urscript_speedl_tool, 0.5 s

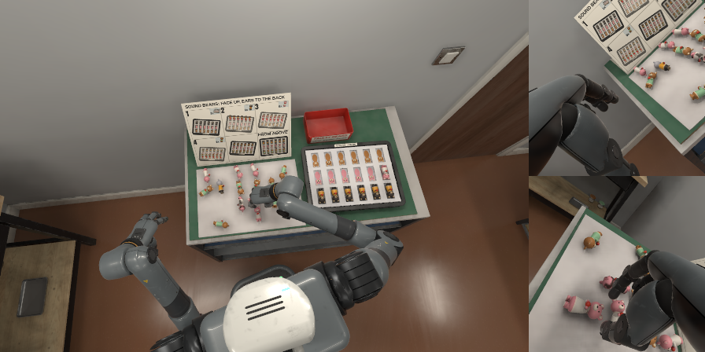R -25 1130 308, -1 100 0, -99 -1 12, 17, tips 17 23 123, 26 69 125, 6 44 75, -13 40 67. L -360 982 162, 1 100 0, -6 0 -100, 96, tips 17 13 122, 29 -106 123, 6 -107 125, -18 -107 121. Base. Camera 2093, -1 93 36, 100 1 0

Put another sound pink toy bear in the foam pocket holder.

speedl(in_tool([0.045, 0.010, 0.028, 0.00, 0.00, 0.00]), a=5) # right
rq_move(208) # right
set_thumb([0.000, 0.000, 0.000]) # right
set_index([0.000, 0.000, 0.000]) # right
set_middle([0.000, 0.000, 0.000]) # right
set_ring([0.000, 0.000, 0.000]) # right
speedl(in_tool([0.000, 0.000, 0.000, 0.00, 0.00, 0.00]), a=5) # left
rq_move(0) # left
set_thumb([0.000, 0.000, 0.000]) # left
set_index([0.000, 0.000, 0.000]) # left
set_middle([0.000, 0.000, 0.000]) # left
set_ring([0.000, 0.000, 0.000]) # left
set_base([0.000, 0.000, 0.000])
